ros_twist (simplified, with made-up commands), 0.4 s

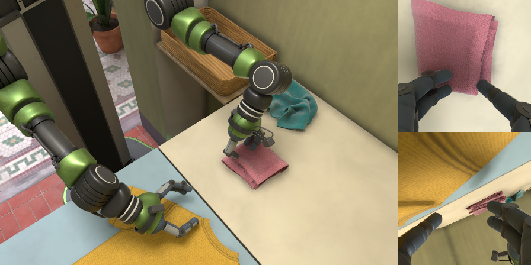R 478 -148 45, 41 74 -53, -73 61 29, 60, tips 0 -39 146, 12 38 147, -12 38 147. L 513 62 59, 3 8 -100, -32 -94 -8, 33, tips 0 25 145, 12 -25 146, -12 -24 147. Base. Camera 683 -412 776, -33 51 -79, 84 54 0

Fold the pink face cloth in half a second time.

right_twist: {linear: {x: 0.000, y: 0.000, z: 0.000}, angular: {x: 0.00, y: 0.00, z: 0.00}}
right_gripper: {position: 0.061}
right_thumb: {thumb_x: 0.000, thumb_y: 0.000, thumb_z: 0.000}
right_index: {index_x: 0.000, index_y: 0.000, index_z: 0.000}
right_middle: {middle_x: 0.000, middle_y: 0.000, middle_z: 0.000}
left_twist: {linear: {x: -0.016, y: -0.014, z: -0.052}, angular: {x: 0.04, y: -0.03, z: 0.00}}
left_gripper: {position: 0.027}
left_thumb: {thumb_x: 0.000, thumb_y: -0.012, thumb_z: -0.003}
left_index: {index_x: 0.000, index_y: 0.006, index_z: -0.003}
left_middle: {middle_x: 0.000, middle_y: 0.006, middle_z: -0.003}
cmd_vel: {linear: {x: 0.000, y: 0.000}, angular: {z: 0.000}}
